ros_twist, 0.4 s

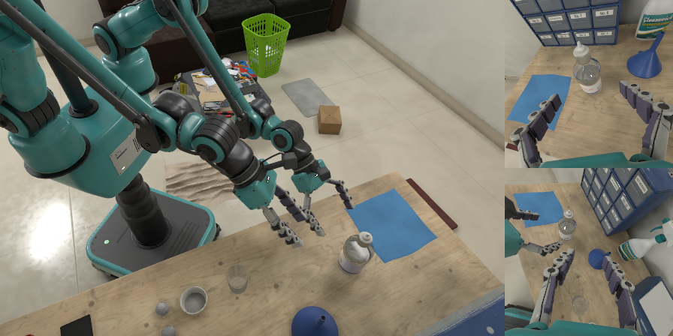R 716 -196 1095, 66 -2 -75, 16 -97 16, 57. L 801 -62 960, 69 -35 -63, -45 -89 0, 109. Camera 746 -529 1679, -23 59 -77, 93 36 0

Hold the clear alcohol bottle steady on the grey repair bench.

right_twist: {linear: {x: 0.019, y: 0.027, z: 0.004}, angular: {x: 0.01, y: 0.20, z: 0.03}}
right_gripper: {position: 0.057}
left_twist: {linear: {x: 0.095, y: -0.047, z: -0.060}, angular: {x: -0.15, y: -0.30, z: 0.00}}
left_gripper: {position: 0.109}
